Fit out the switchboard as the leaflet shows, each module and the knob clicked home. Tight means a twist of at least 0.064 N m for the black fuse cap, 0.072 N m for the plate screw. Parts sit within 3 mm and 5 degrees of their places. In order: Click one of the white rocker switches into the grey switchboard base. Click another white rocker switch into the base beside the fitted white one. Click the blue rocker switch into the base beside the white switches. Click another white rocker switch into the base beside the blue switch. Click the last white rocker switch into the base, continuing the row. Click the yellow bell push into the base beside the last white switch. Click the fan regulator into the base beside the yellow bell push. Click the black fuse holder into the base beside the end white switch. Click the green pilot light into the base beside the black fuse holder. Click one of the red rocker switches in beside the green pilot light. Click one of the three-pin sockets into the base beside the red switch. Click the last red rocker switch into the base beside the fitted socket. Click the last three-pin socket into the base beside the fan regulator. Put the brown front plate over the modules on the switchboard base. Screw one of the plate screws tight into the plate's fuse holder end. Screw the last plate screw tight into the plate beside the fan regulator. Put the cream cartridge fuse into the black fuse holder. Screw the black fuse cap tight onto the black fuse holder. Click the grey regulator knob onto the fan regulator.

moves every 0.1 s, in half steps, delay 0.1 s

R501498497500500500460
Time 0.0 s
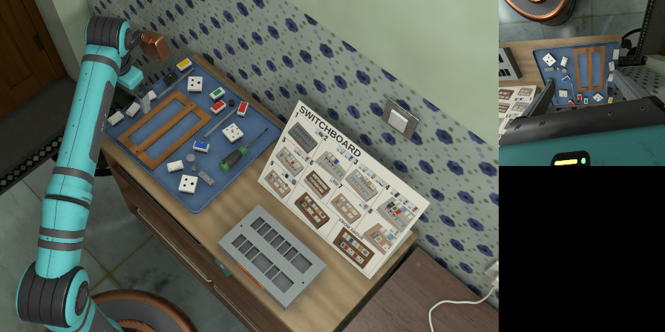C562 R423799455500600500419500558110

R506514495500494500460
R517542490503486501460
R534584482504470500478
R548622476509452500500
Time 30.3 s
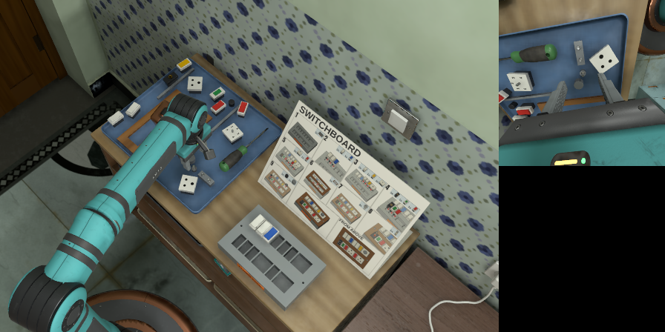C562 R461856443500600500438500422059

R357500639501490502500
R357500639501490502500
R357500639501490502500
R356502637501492502500
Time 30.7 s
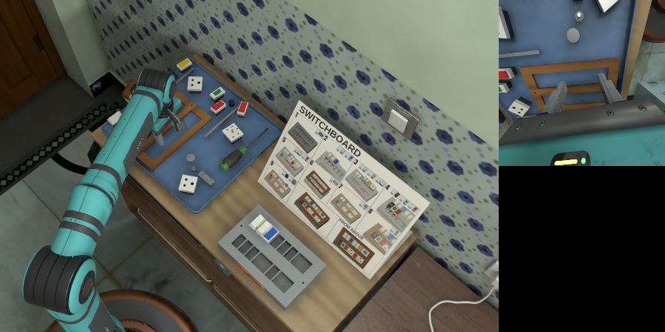C562 R438856466501600500442500418059

R364508631501492502500
R376516619
R407532589
R440542556
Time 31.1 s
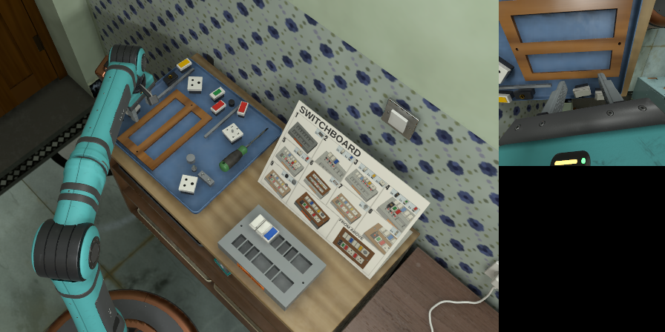C562 R418857486500600499446500416059

R469536528503498501500
R487522510
hold
hold
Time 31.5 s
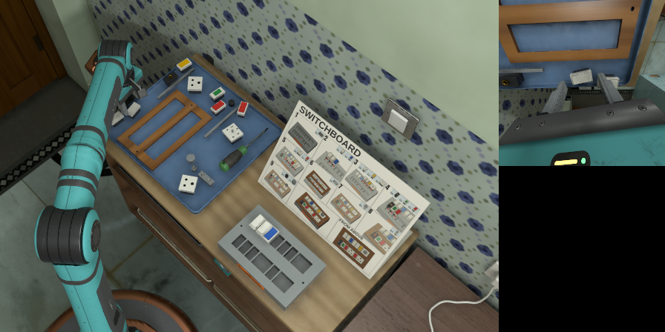C562 R411862494500600500446500416059

R500500500500500500500
hold
R501500497
R503512497
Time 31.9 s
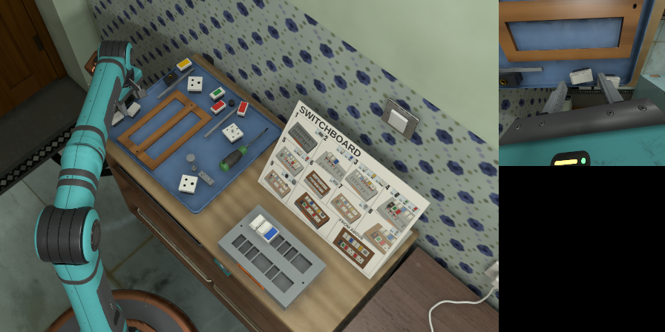C562 R410863494500600500447500415059

R506526495
R506534495
R505534496
R502524495
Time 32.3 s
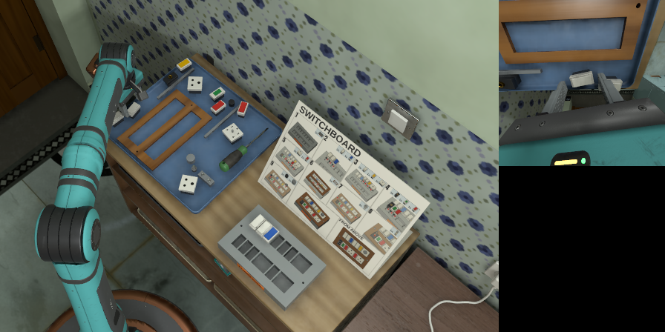C562 R411866494500600500447500415059

R501516497
hold
R501504497500500500460
R501500497500500500460
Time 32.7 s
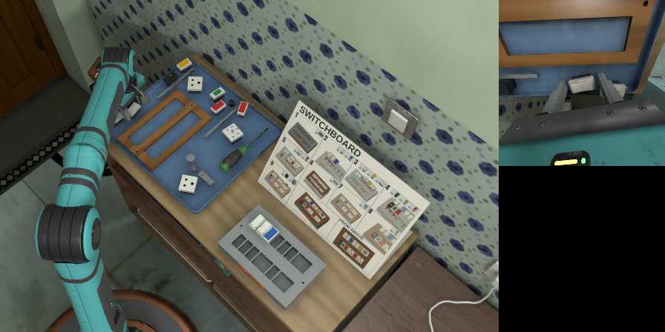C562 R411870494500600500447500415059

R501498497500500500460
R501498497500500500490
R501492497500500500490
R501468497500500500490
R504436494
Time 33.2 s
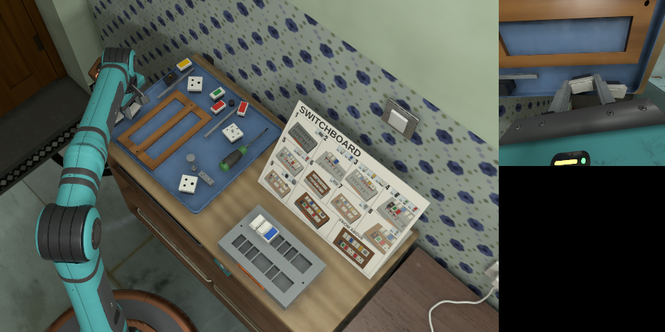C562 R411870494500600500447500415044

R523406474500502500500
R550392446
R583410413500504500500
R609438388500506500500
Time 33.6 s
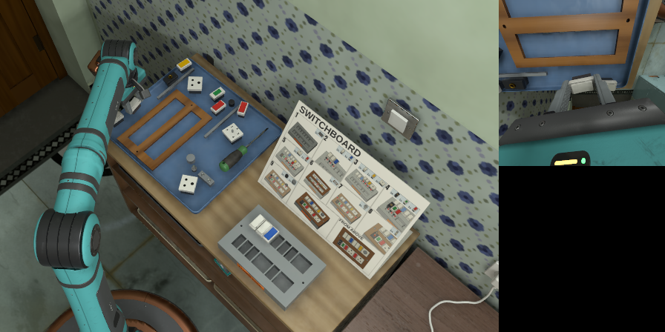C562 R413860491500600500446500416044

R626468371500508500500
R634486365500508500500
R637494362499508498500
R638498361499508498500
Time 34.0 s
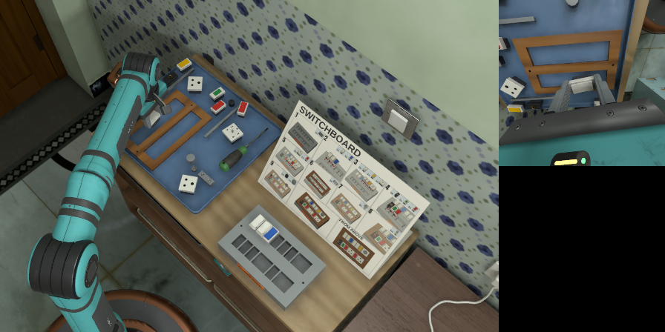C562 R432852472499600500443500418044

R638500359499508498500
R638500359499508498500
R638498359499510498500
R638498359499510498500
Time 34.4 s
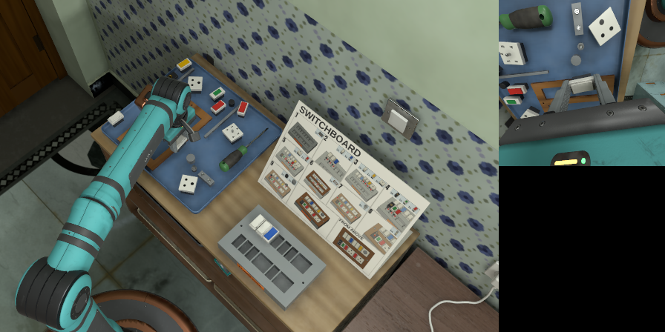C562 R450852454499600500440500420044

R638498361499510498500
R638500361499510498500
R638500361499508498500
R638498359499508498500
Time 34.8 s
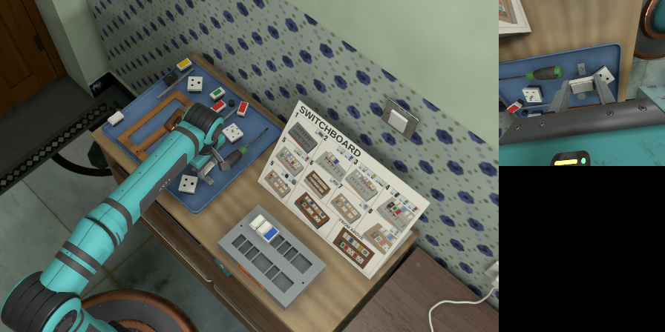C562 R473852431499600501436500423044

R638500359499508498500
R638498359497508499500
R638498359497508499500
R637498362497508497500
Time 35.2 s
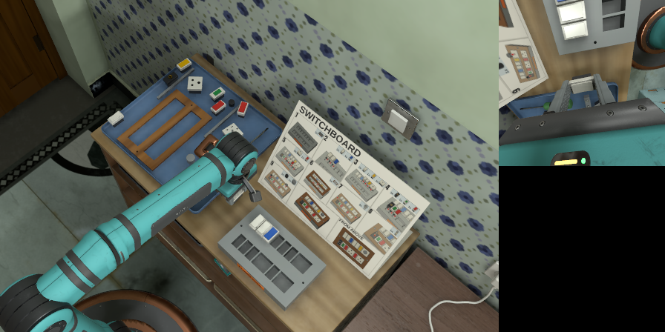C562 R490852413499600501433500425044

R630502367498508496500
R620506378
R596516403499504498500
R568522429
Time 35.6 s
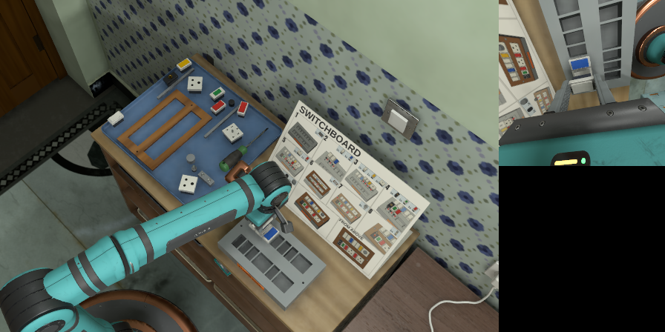C562 R512853391500600501430500428044

R540520457497502499500
hold
R507506492
hold
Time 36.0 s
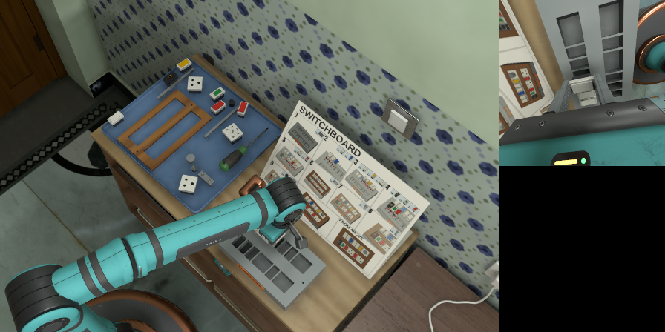C562 R518855384500600500430500429044

hold
hold
R497512499
R497526499
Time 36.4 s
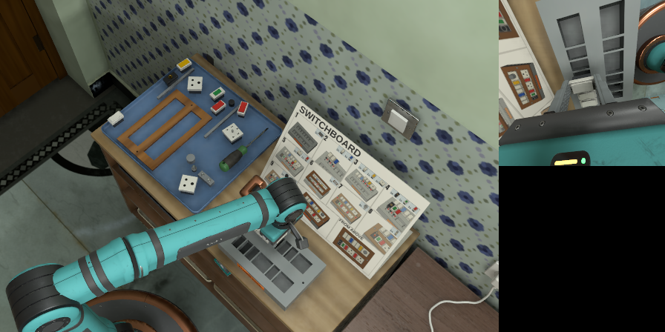C562 R519856384500600500430500429044

R497534499
R498532501
R498532501
R498536501
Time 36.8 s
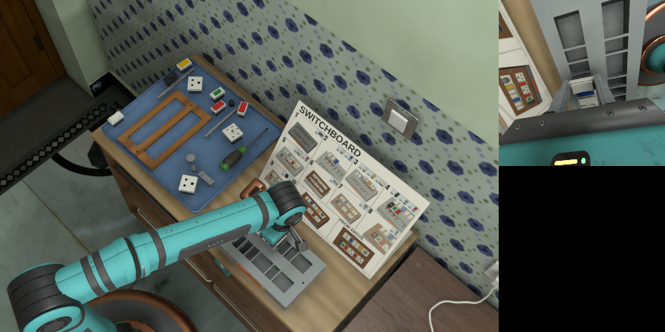C562 R519861384500600500430500429044

R497544499
R497546499
R497538499
R497526499500500500500
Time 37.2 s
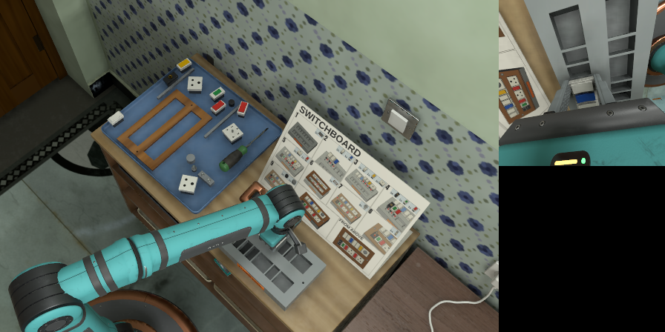C562 R519866384500600500430500429044

R499510498
R499496498
R499494498
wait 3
R497494499500500500512
hold
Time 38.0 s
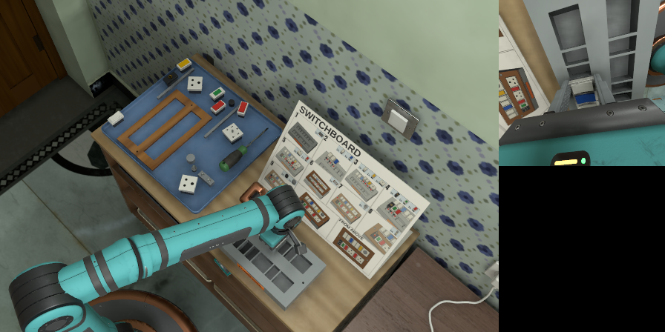C562 R519866384500600500430500429044

R497494499
hold
R497492499
R493470503
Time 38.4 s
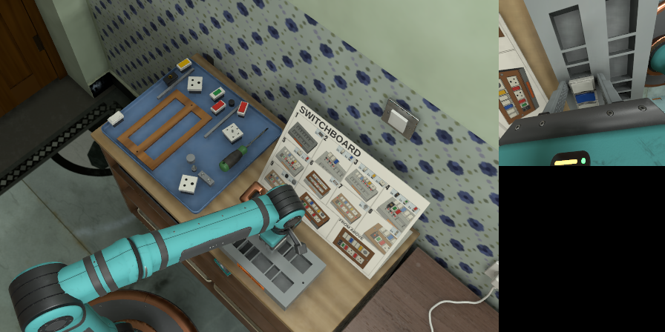C562 R519865384500600500430500429056

R482448513
R447440542
R406450574500500500503
R374468600
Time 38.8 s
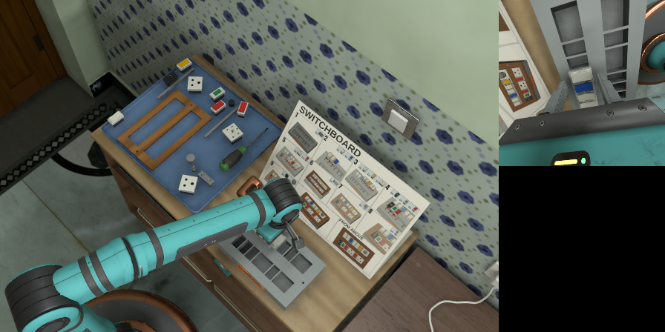C562 R515859387500600500430500429056

R355482616
R351492620
R348496623
R348498623503502501500
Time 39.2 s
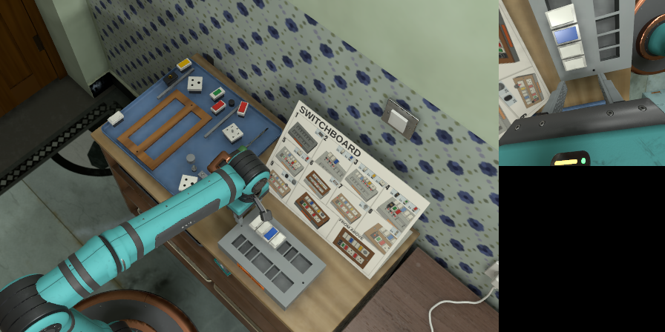C562 R495856404500600499429500429059

R348500623
R347500622
R347500622
R345498622
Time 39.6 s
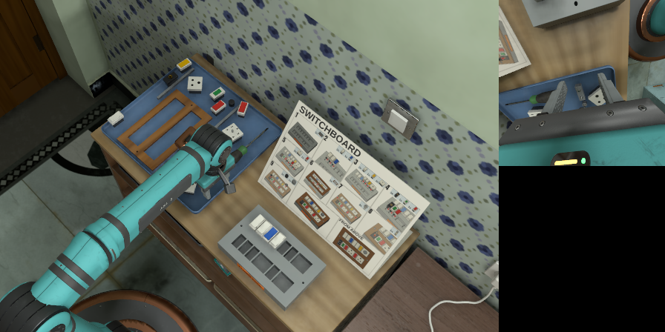C562 R474856422501600500429500430059

R346498624
R346498624
R348500623
R348500623501502502500
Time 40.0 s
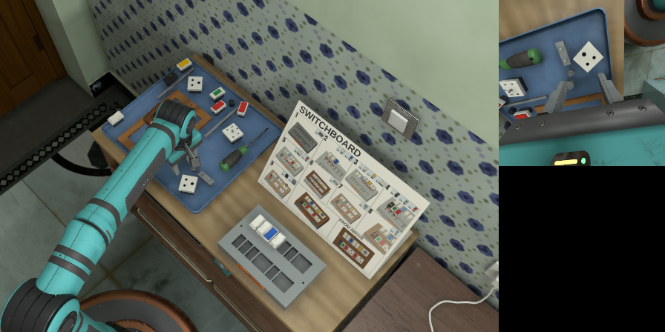C562 R454856439501600500429500430059

R348500623
R346498624
R346500624
R346500624
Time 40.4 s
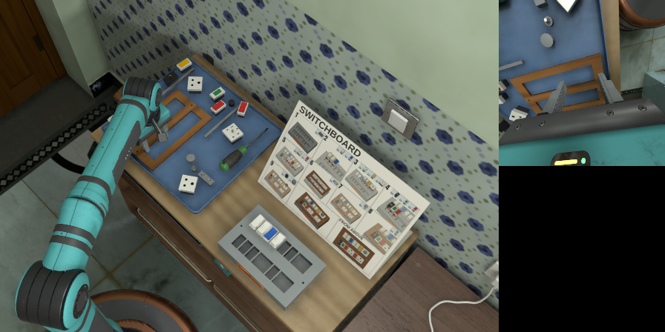C562 R429856460501600499428500430059

R350500622
R358506616
R370516604
R402532578
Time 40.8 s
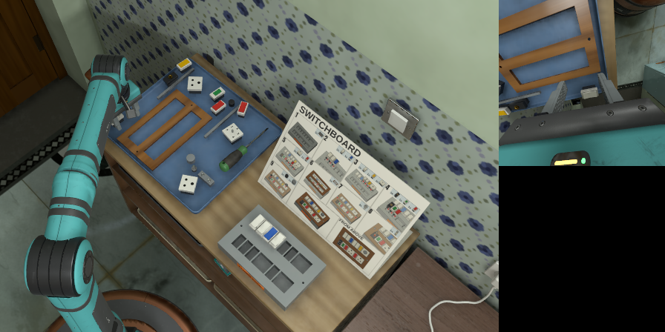C562 R408857478501600499428500430059

R435542550
R468536526
hold
hold
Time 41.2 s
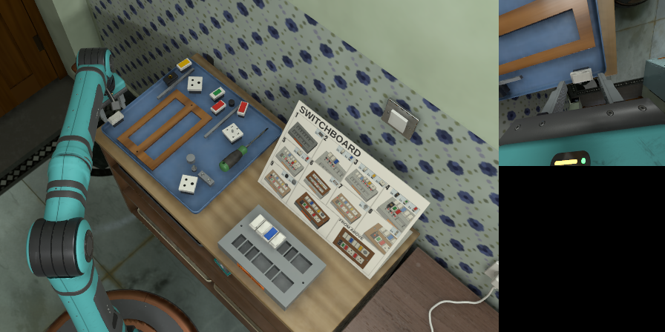C562 R397862486500600499428500430059

hold
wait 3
R503498497
hold
hold
